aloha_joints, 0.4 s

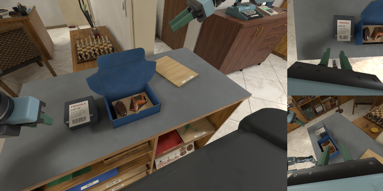R joints -14 137 15 74 11 66 -88, 579 -342 1200, 28 75 -60, 93 -37 -2, 36. L joints 102 42 -67 128 -105 100 66, 440 148 1064, 36 -8 -93, -25 -97 -1, 30. Torso joints 452. Base. Head -24 47. Camera 159 -32 1367, 62 -28 -73, -41 -91 0
[1.789, 0.731, -1.164, 2.230, -1.832, 1.748, 1.145, 0.27, -0.250, 2.396, 0.254, 1.287, 0.192, 1.151, -1.533, 0.32, 0.452, 0.000, 0.000, 0.000, -0.420, 0.820]

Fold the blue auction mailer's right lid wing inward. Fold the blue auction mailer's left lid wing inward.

[1.838, 0.587, -1.178, 1.885, -1.714, 1.650, 0.539, 0.27, -0.404, 2.548, 0.408, 1.175, -0.178, 1.231, -1.460, 0.27, 0.453, 0.000, 0.000, 0.000, -0.419, 0.820]
